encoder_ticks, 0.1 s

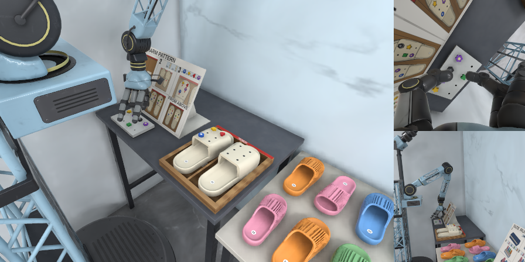R joints 1 59 35 133 99 -33 68, 387 200 863, -14 -11 -98, -79 -58 18, 26, tips 0 -26 158, 30 125 156, 0 23 160, -30 125 157. Torso joints 669. Camera -1 -584 1399, 53 59 -61, 75 -67 1
2056,2714,2446,3556,3179,1676,2824,26,0,-26,158,30,125,156,0,23,160,-30,125,157,669

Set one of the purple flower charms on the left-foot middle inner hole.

1987,2748,2453,3518,3137,1658,2779,26,0,-25,158,30,126,157,0,24,160,-30,124,158,669
